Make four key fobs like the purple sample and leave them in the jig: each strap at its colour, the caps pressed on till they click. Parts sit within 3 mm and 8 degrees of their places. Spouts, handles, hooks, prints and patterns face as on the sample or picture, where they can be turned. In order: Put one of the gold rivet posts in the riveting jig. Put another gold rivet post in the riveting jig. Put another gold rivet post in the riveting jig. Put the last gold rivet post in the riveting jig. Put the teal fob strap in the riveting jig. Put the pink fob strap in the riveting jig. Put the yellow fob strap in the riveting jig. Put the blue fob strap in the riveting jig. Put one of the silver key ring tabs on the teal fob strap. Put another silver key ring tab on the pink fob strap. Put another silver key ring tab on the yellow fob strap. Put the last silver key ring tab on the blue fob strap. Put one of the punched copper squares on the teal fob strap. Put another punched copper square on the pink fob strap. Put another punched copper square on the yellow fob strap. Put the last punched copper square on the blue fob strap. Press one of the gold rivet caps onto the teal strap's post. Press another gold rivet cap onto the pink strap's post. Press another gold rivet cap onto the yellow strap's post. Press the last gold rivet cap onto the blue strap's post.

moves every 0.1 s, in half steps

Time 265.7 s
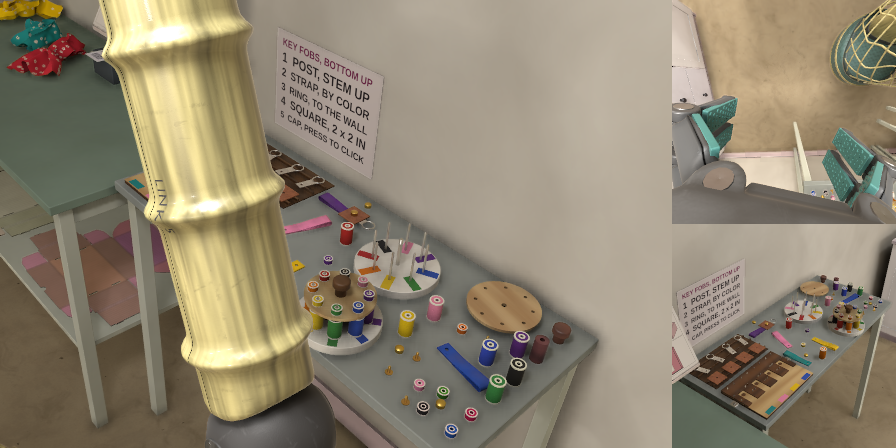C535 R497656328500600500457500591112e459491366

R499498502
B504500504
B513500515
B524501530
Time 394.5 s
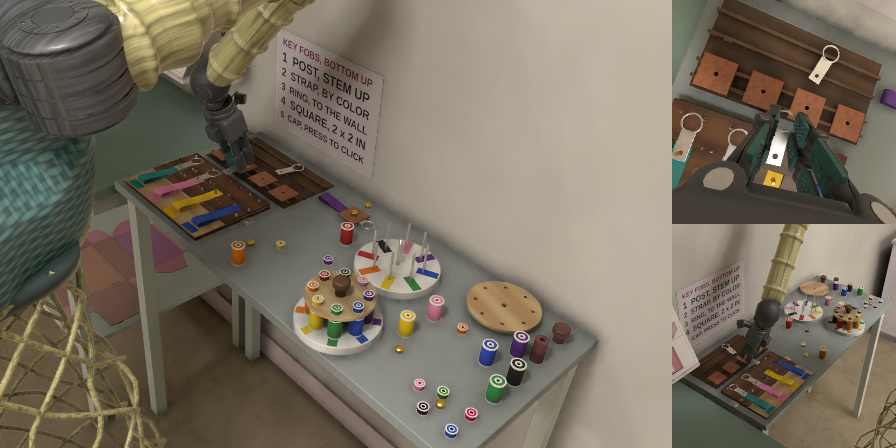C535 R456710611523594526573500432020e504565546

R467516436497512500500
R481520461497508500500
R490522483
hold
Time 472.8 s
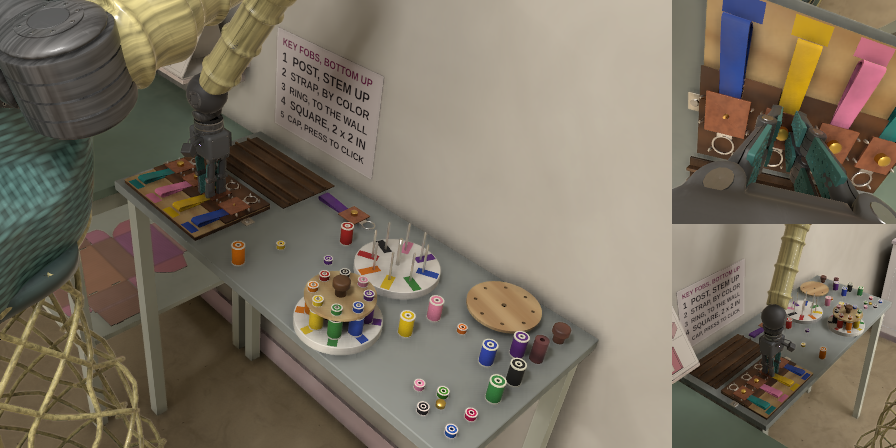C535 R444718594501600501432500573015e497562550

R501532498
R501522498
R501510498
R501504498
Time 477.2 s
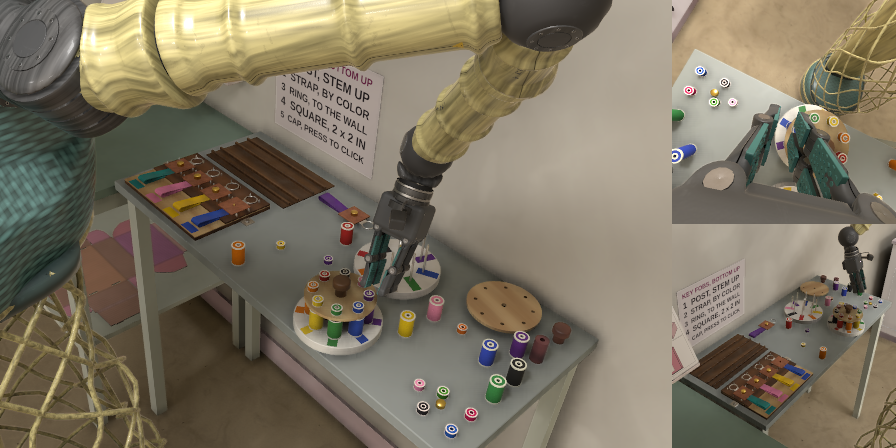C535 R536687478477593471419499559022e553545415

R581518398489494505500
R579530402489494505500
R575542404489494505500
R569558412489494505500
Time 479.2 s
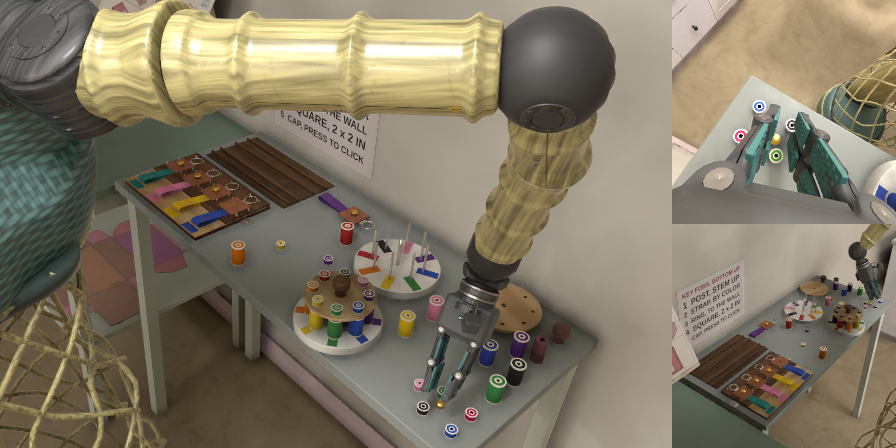C535 R560712448473587458415500553022e555563407

R499498502
R499498502
hold
hold
hold
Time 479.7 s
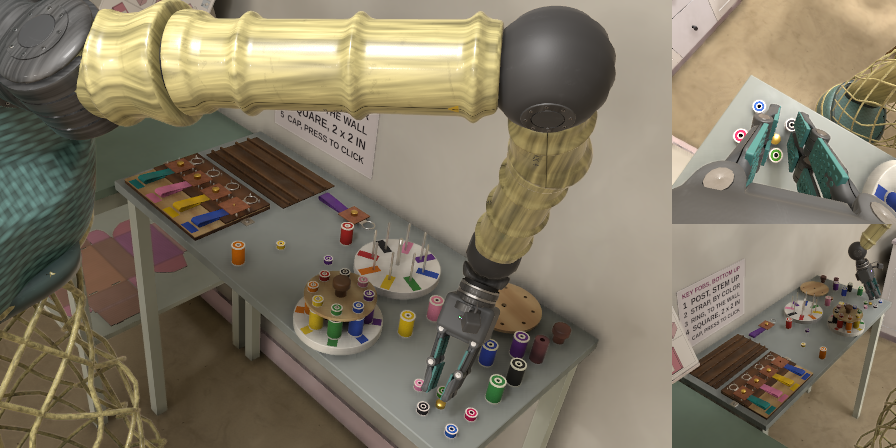C535 R560712448473587458415500553022e555563407

hold
hold
R500504500
R501510498
R503512500
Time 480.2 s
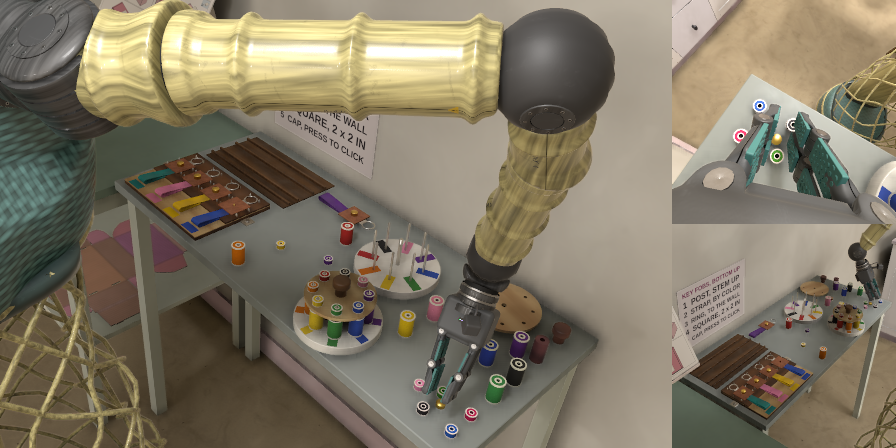C535 R560714448473587458415500553021e556563408

R503512500
hold
hold
hold
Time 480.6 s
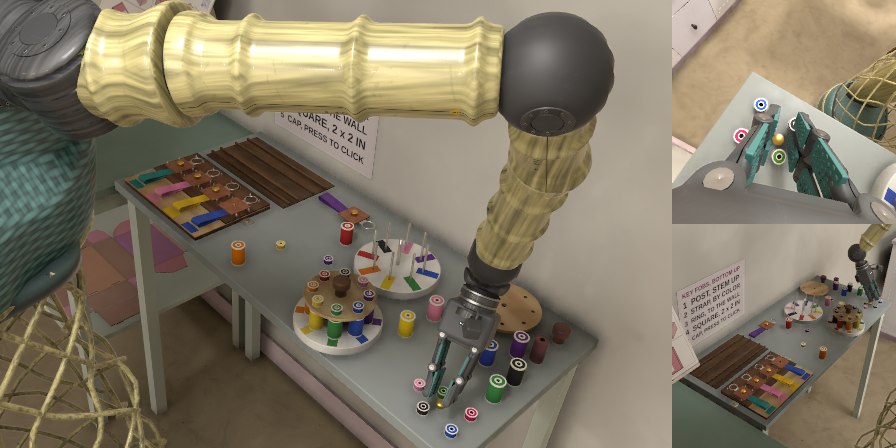C535 R561715447473587458415500553021e556564409

hold
hold
R500502500
R500506500
R497508500
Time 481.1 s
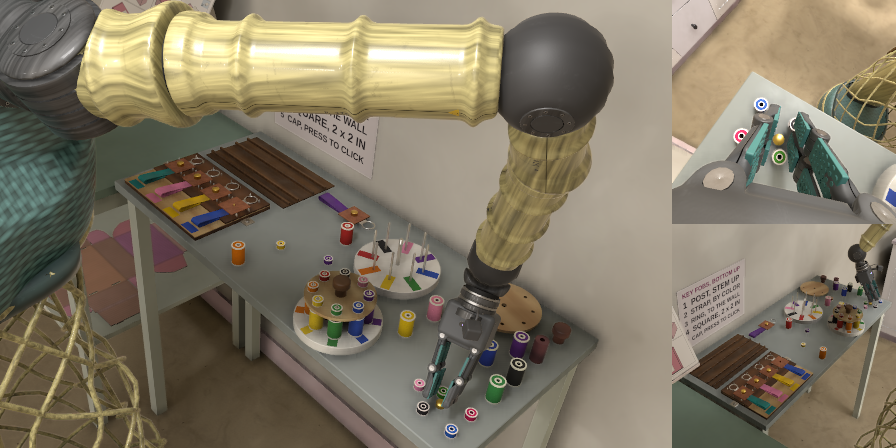C535 R561716447473587458415500553022e556565409

R497508500
R499510502
R500510500
R498510499
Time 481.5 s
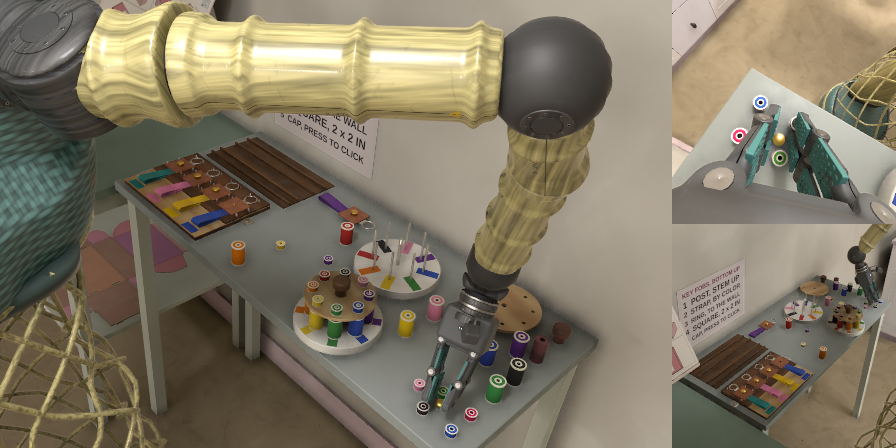C535 R561718447473587458415500553021e557566411

R497510500
R499508502
R499504502
hold
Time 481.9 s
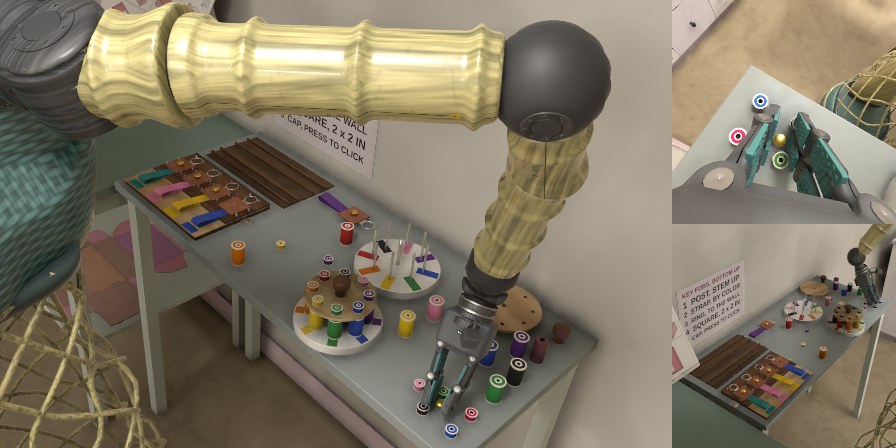C535 R561720447473587458415500553021e557567412

hold
hold
R500500500500500500489
hold
hold
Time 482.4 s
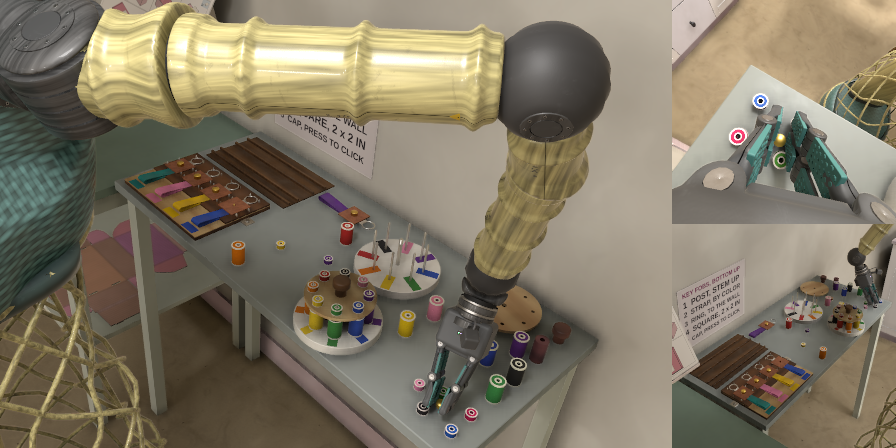C535 R561720447473587458415500553015e557568412

hold
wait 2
R497490500
R497476500
R498456503
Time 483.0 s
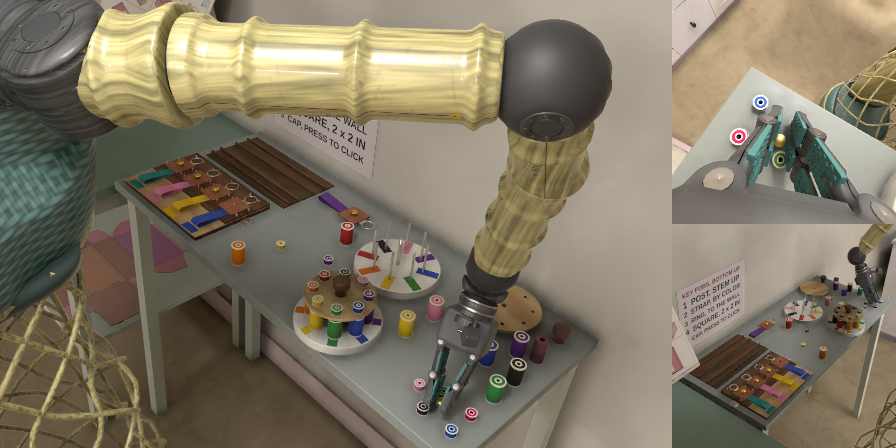C535 R561718447473587458415500553015e557566410

R494440508500502500500
R486420519497504500500
R475408534497504500500e485446484
R460410555499504502500e489448505
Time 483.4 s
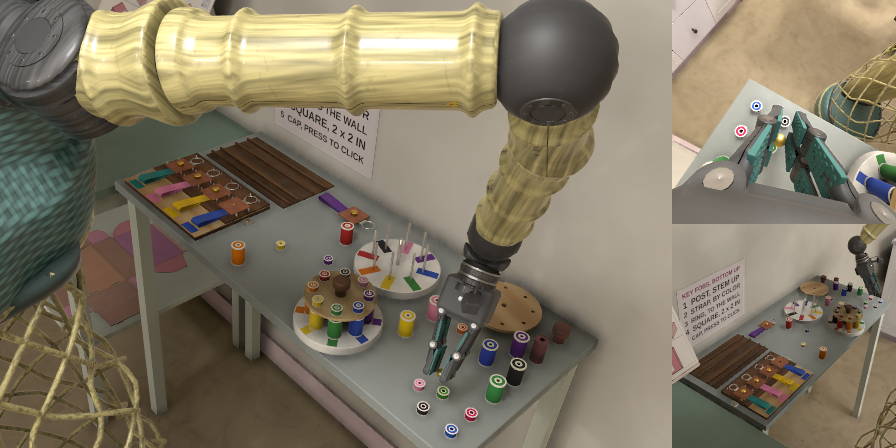C535 R558702451473587459417500555015e553557404

R446420574499506502500e496452526
R437436587499506502500e502460548
R435452596499506502500
R431468598
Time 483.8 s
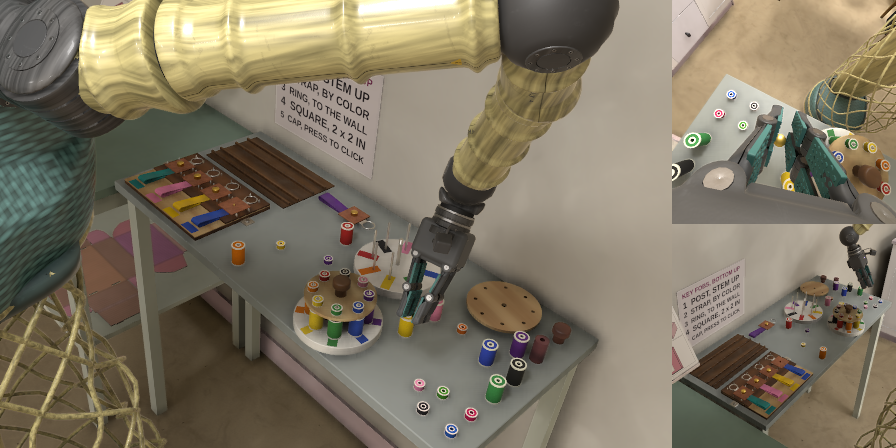C535 R546688468471587459419500558015e553548413

R429478601500506500500
R428486603e508486597
R428492603502504501500e505490602
R426496605502506501500e502496603
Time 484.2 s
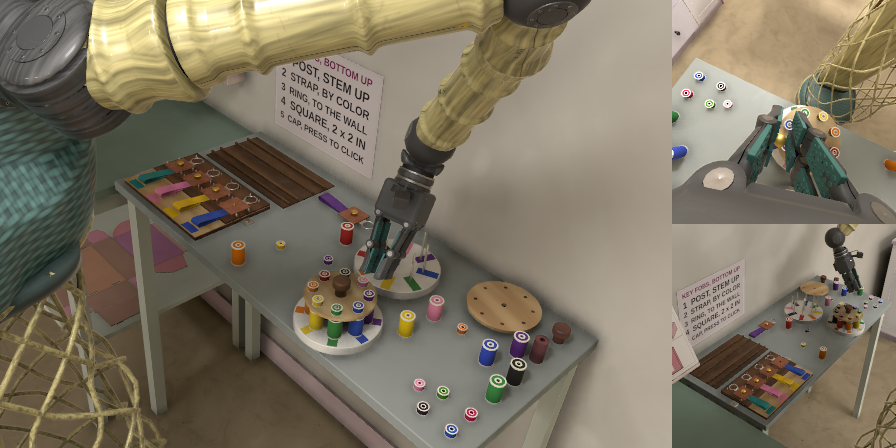C535 R531685490470587460420501560015e555545434

R428500603502506501500e499502603
R428500603502504501500e496504604
R428500603502504501500e491506605
R426500605502506501500e486506604
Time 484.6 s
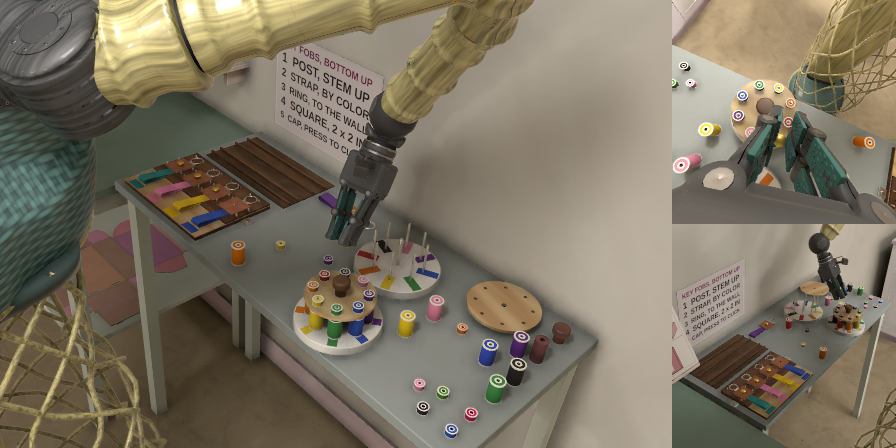C535 R516685511469586460422501562015e554545457

R426502605502506501500e483510601
R425502604e479512601
R428502603503504500500e474514600
R428500603503506500500e470516599
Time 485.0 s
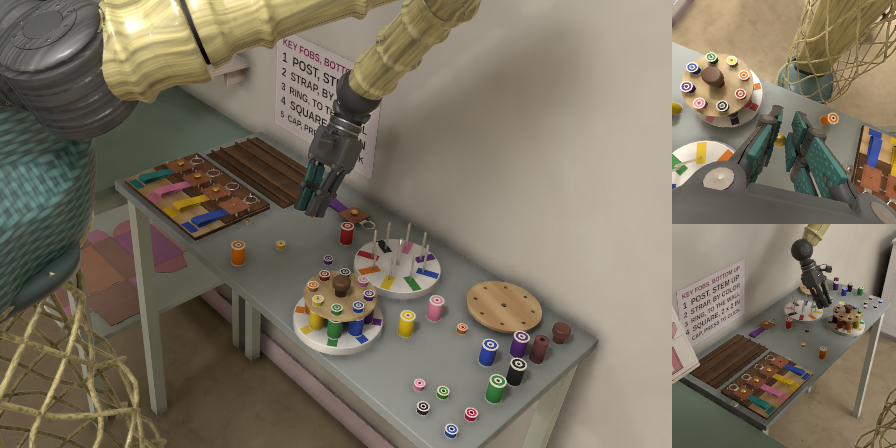C535 R500685533468587461424501565015e549547479

R428502603502506501500e467518597
R425506604502506501500e463522595
R426508605e460524592
R428514603502504501500e457532593
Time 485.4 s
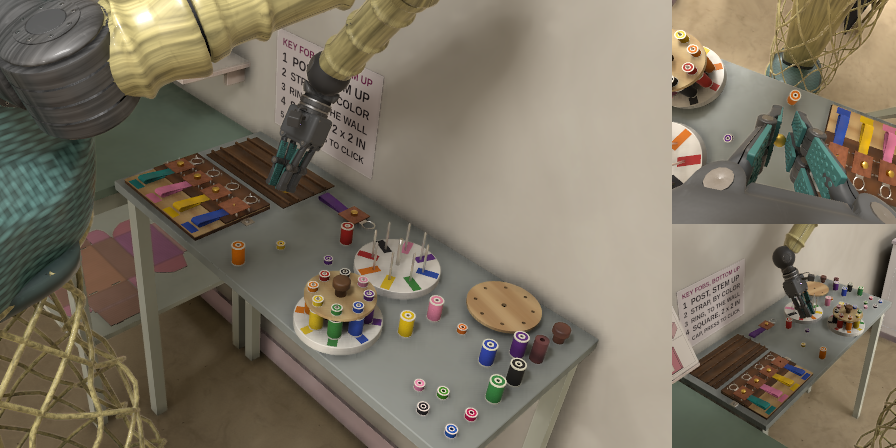C535 R485686555467587463426501567015e541551500

R428522603502506501500e455534589
R428534599503506500500
R431544595501506498500
R439558584502506501500e454564578
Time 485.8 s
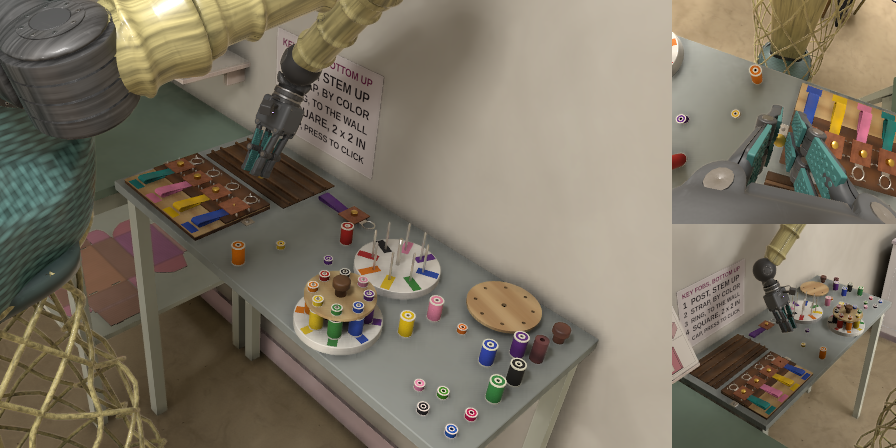C535 R471692576466587464428501570015e531560519

R449572570502506501500e455566569
R466576547
R480568525503504500500
R491550509
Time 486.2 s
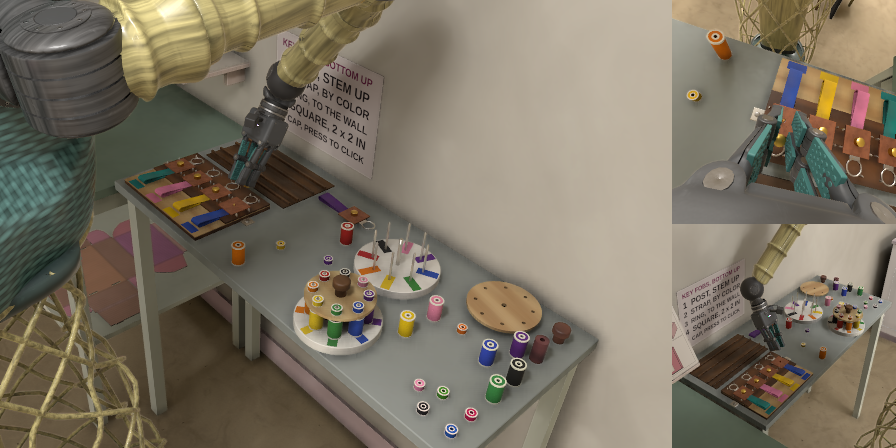C535 R463706586464586465431501572015e524573530

R498532503
R499514502
hold
hold
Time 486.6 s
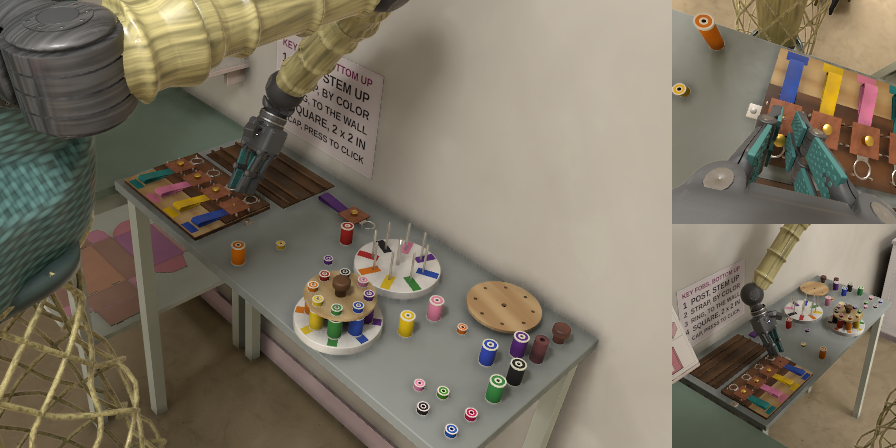C535 R463710587464587466431500572015e524576531

hold
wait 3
R500502500
hold
hold
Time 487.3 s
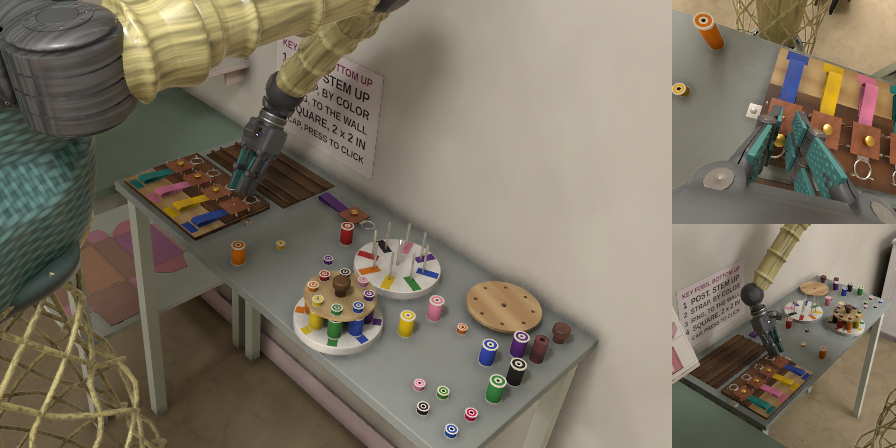C535 R463711587464587466431500572015e524577531

hold
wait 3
R498500499
R496500495
R495500494
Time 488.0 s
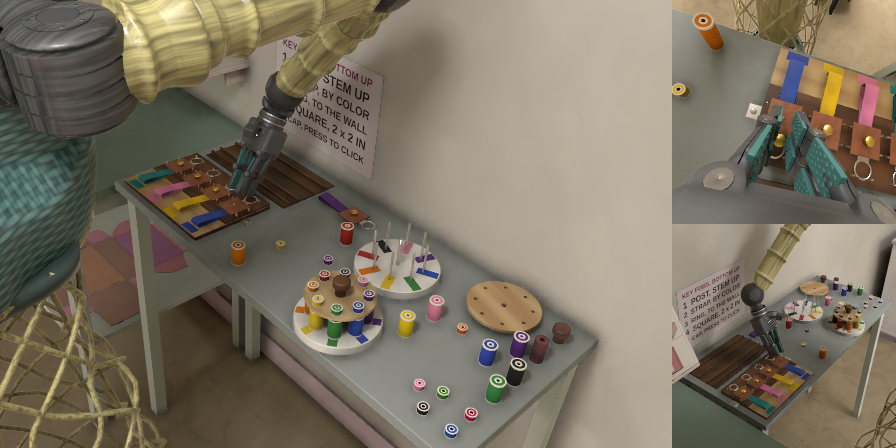C535 R463711586464587466431500572015e524576530

R493502493
R491502491
R490502493
R490502493
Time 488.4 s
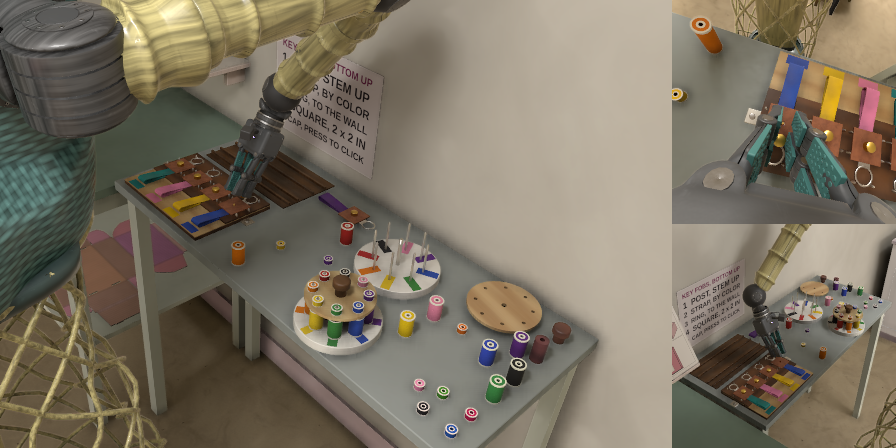C535 R461711585464587466431500572015e524576530

R491502491
R491502491
R493502493e496496505
R493504493
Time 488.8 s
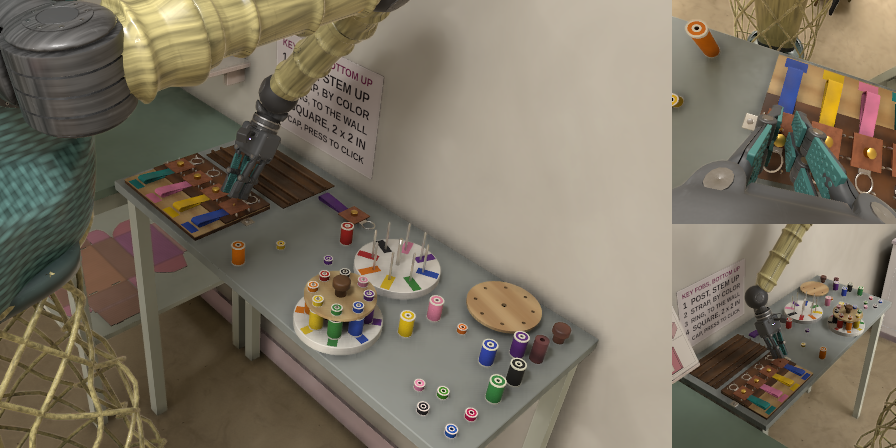C535 R459712583464587466431500572015e524576531

R490502493
R491504491
R493502493
R493504493
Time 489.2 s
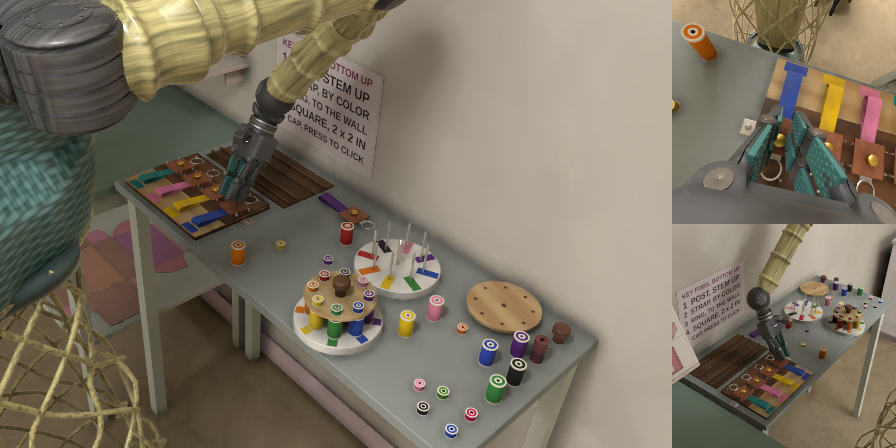C535 R458713581464587466431500572015e524576531

R494506495
R497508498
R498508499
R500508500
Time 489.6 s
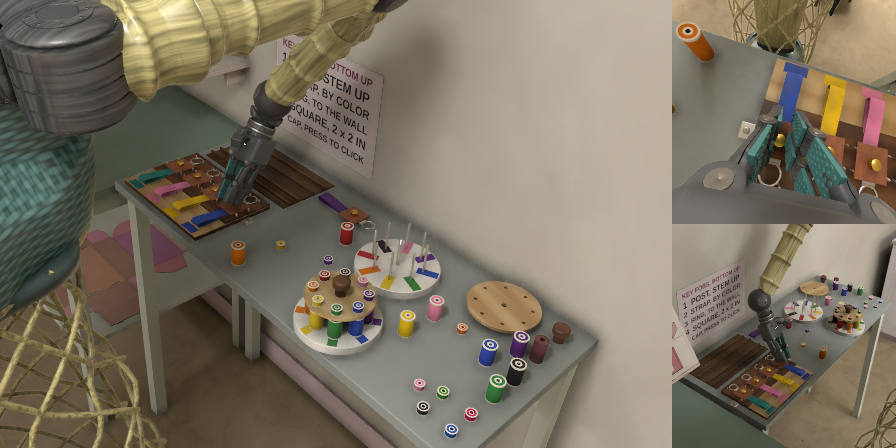C535 R457714581464587466431500572015e524577531

R500504500
hold
hold
hold
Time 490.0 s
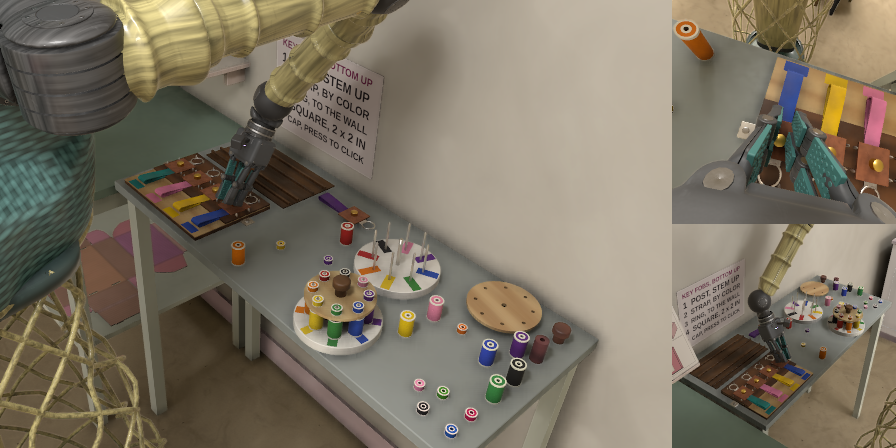C535 R457715581464587466431500572015e523577531

R500500500500500500510
R500498500500500500509
hold
hold
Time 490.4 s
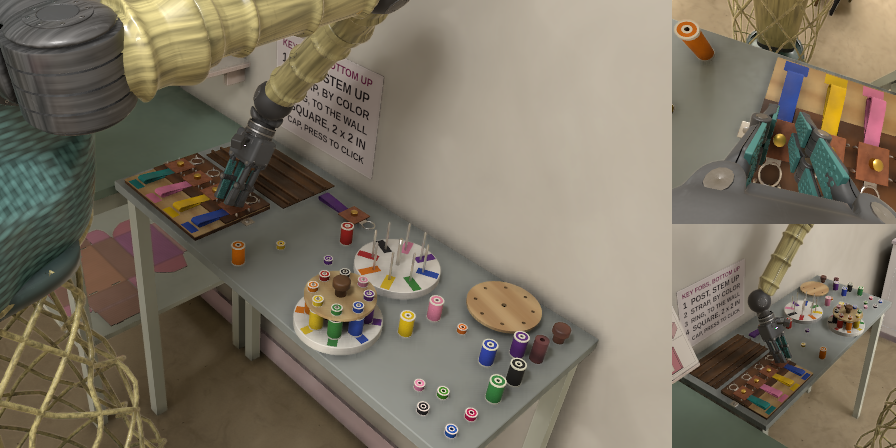C535 R457714581464587466431500572024e524577531

hold
R498496499
R498490499
R500488500
R500490500
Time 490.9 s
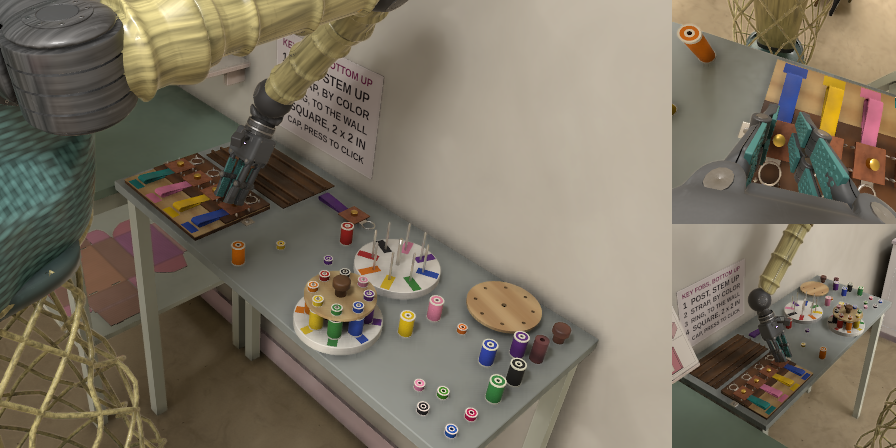C535 R457713581464587466431500572024e524576531

R500494500
hold
hold
R498492499
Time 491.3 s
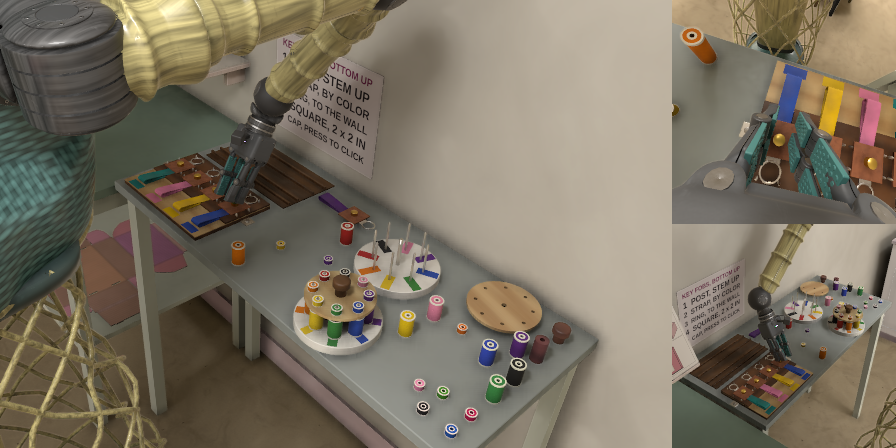C535 R457712581464587466431500572024e524576531

R498486499501500498500e496484502
R498490499507500493500e487464508
R498498499513500485500e477452515
R497502500521500478500
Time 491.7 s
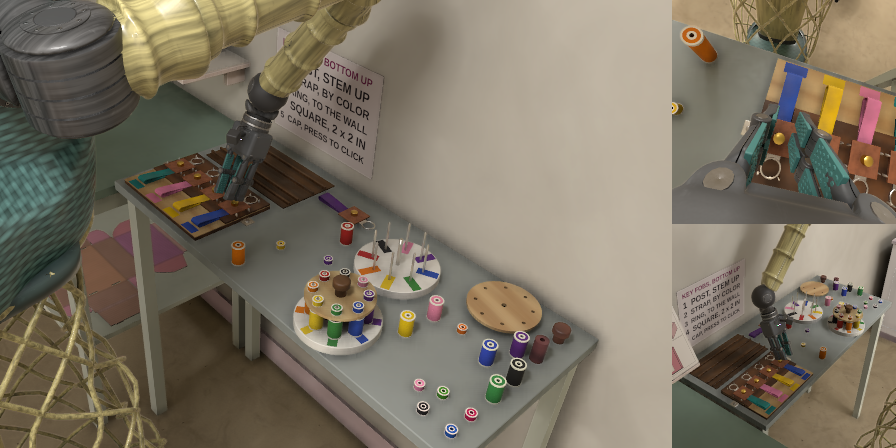C535 R457711580470591472431500573024e522569532

R497508500524500473500
R496512499527500470500
R498510499528500468500e385410563
R498506499524500473500e380424559
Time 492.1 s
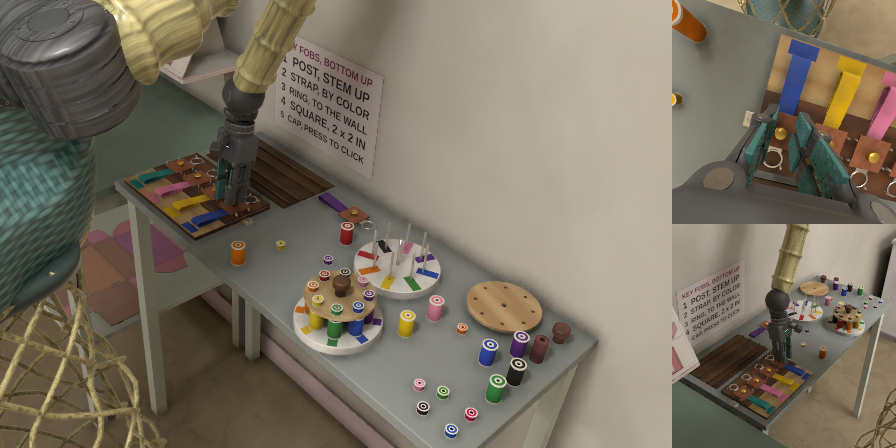C535 R456713580491599491431500573024e505552542

R498504499520500480500e380440553
R498504499513500485500e401460541
R500502500509500491476
hold
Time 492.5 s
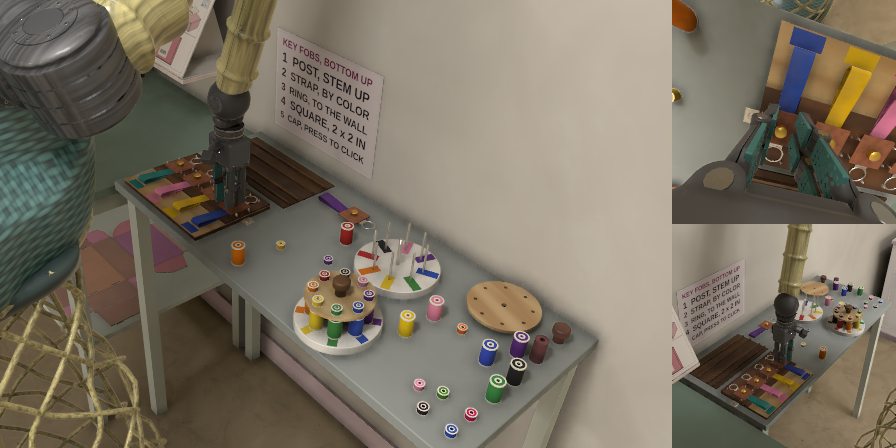C535 R456714580499600500431500573024e484543551

R500500500501498498500
R500500500
hold
hold
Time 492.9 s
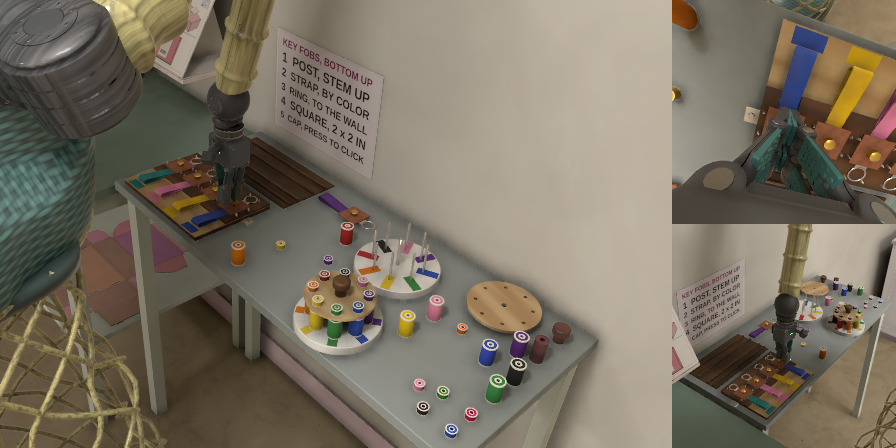C535 R456714580500600500431500572000e483543552

R500504500
R500510500
R500516500
R500518500
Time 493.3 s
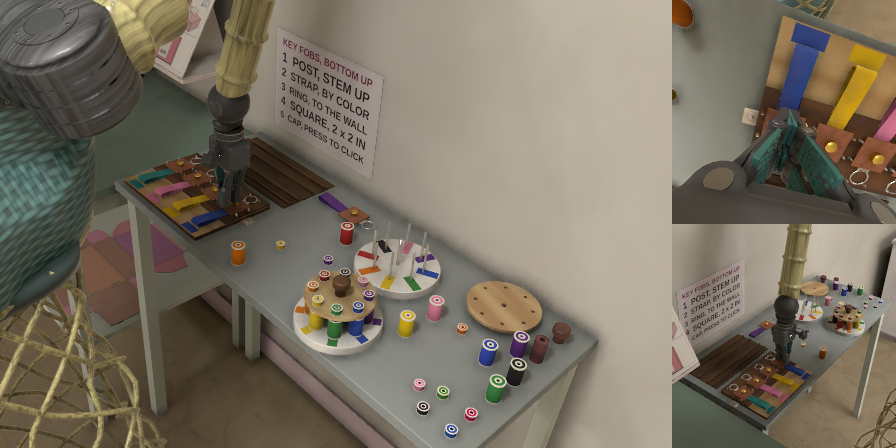C535 R456716580500600500431500572000e482544552

R498520499
R500528500
R501534498e504532508
R501538498e516538505
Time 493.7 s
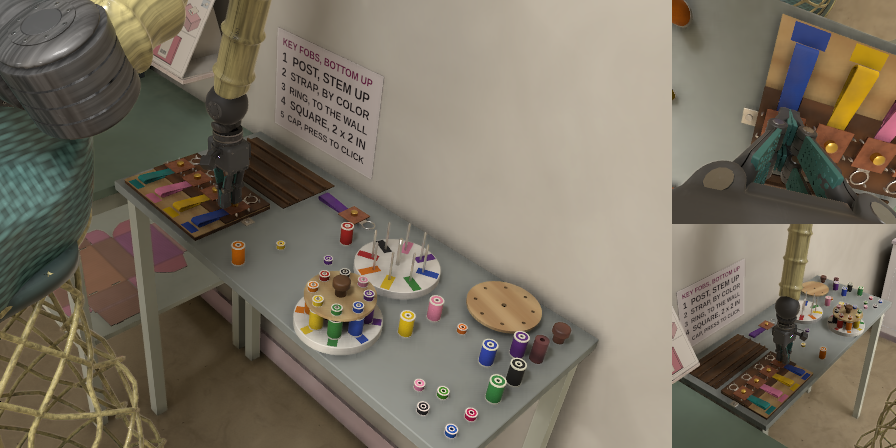C535 R456716580501600502431500572000e480544554

R501538498e523540502
Re526540502
hold
hold
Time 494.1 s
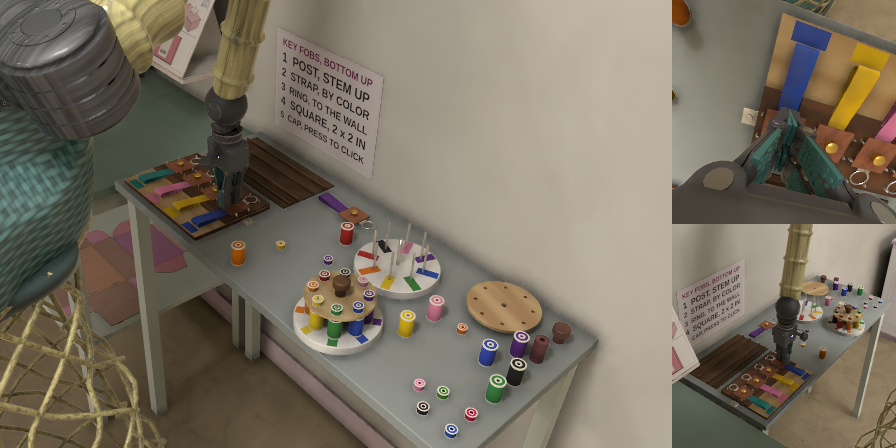C535 R456716580501600502431500572000e480544554

R500528500
R500516500
R501498498
R501474498498500503510
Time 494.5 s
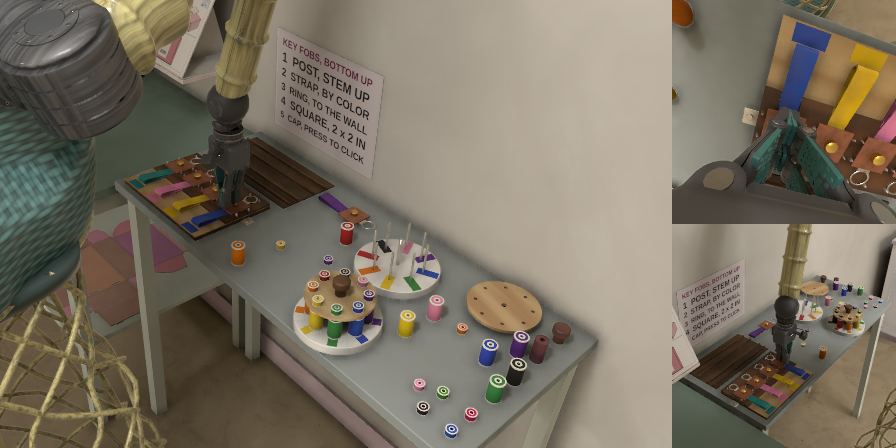C535 R456716580500600500431500572000e483545552

R500446497499502502503e524460473
R499424494500500500522
R500410483500500500500
R506402468500500500533e528416441
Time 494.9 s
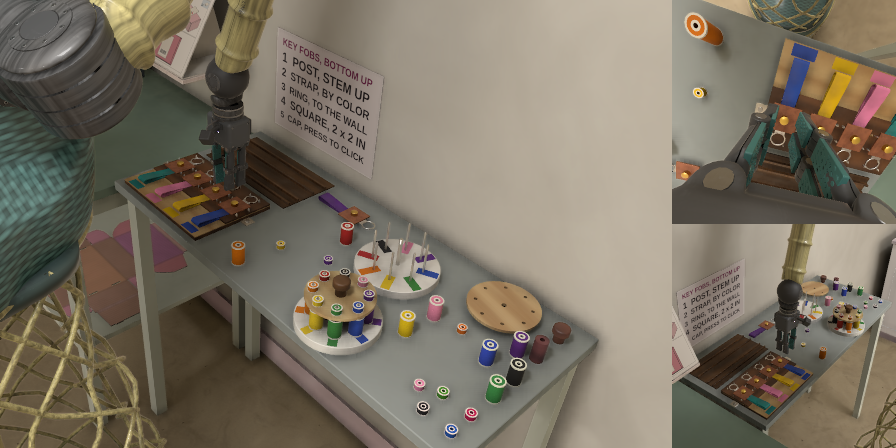C535 R456699577500600500431500573029e488533544

R514408443e517410439
R518424417499500502520e505414442
R521450396e483424458
R522474388498500499514e450438484
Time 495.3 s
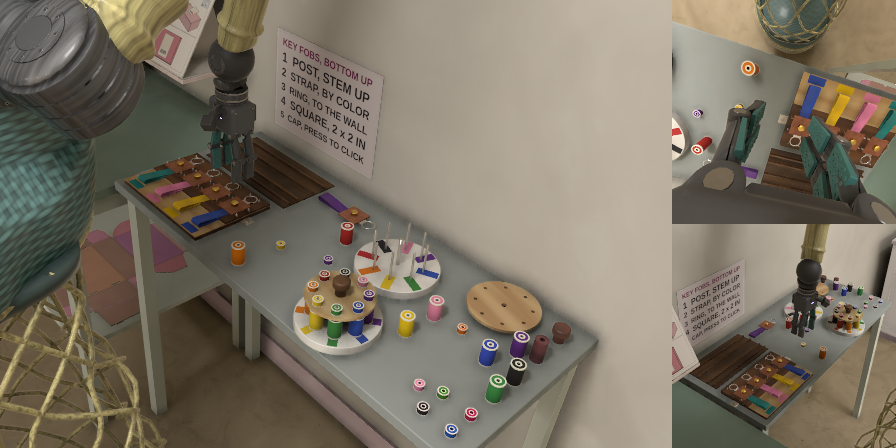C535 R460685562499600501431499572057e488514533

R522492398e447458498
R517498411e501484486
R516502420497500500508e564504467
R518504424e589516456
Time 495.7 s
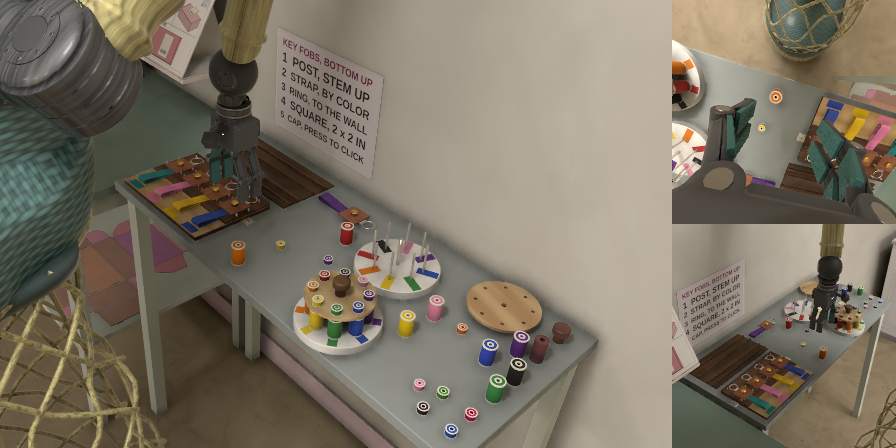C535 R464684540500600500431500572078e488509529

R517504433e581518457
R507502453e554512470
R500500476e526506484
R497500490e508502496
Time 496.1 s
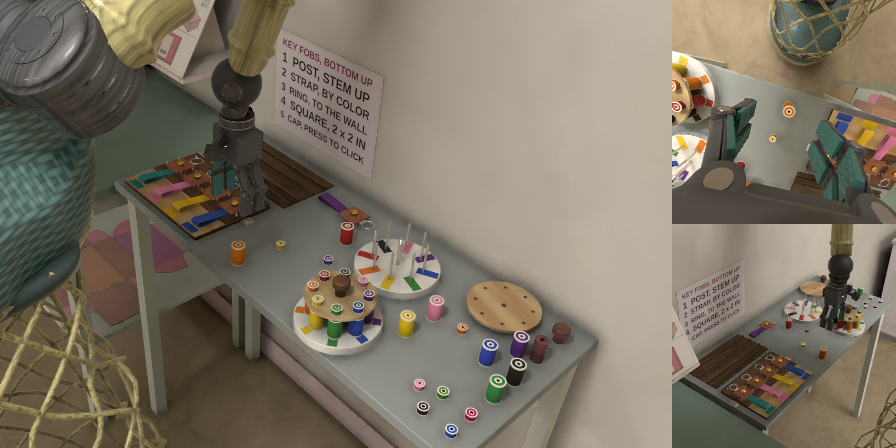C535 R466684532500600500431500572078e502512521

R500500497500500500503e499500502
hold
hold
hold
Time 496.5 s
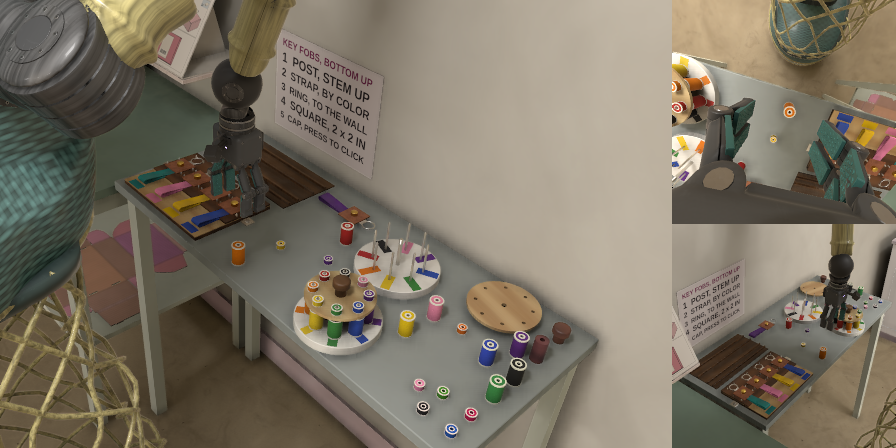C535 R466684531500600500431500572081e502512521

hold
hold
hold
hold
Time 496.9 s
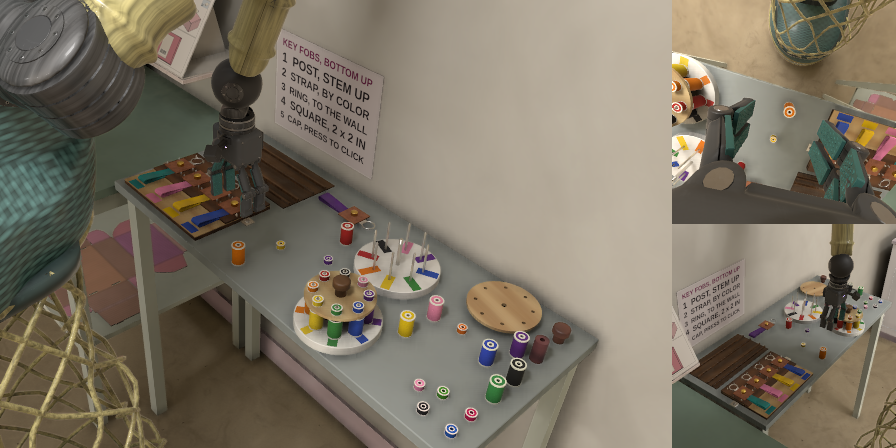C535 R466684531500600500431500572081e502512521

hold
hold
hold
hold
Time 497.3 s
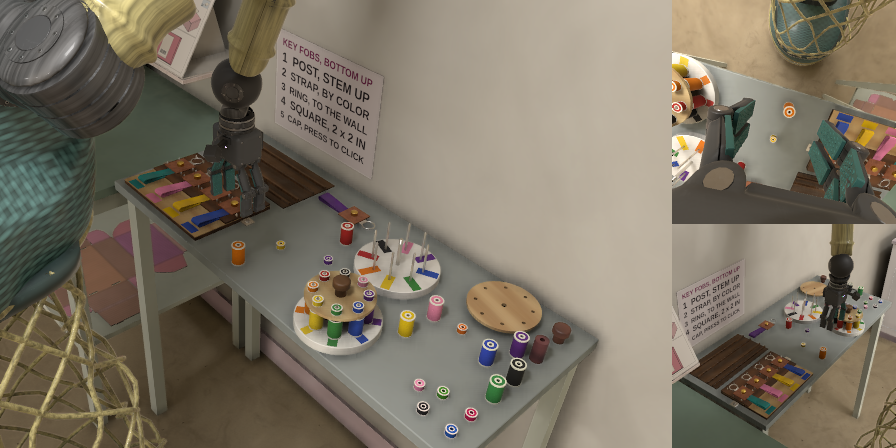C535 R466684532500600500431500572081e502512521

hold
hold
hold
hold
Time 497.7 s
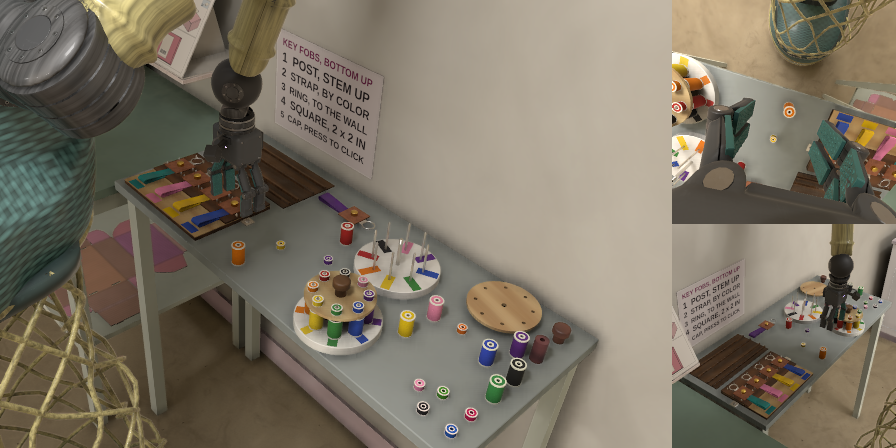C535 R466684532500600500431500572081e502512521

done
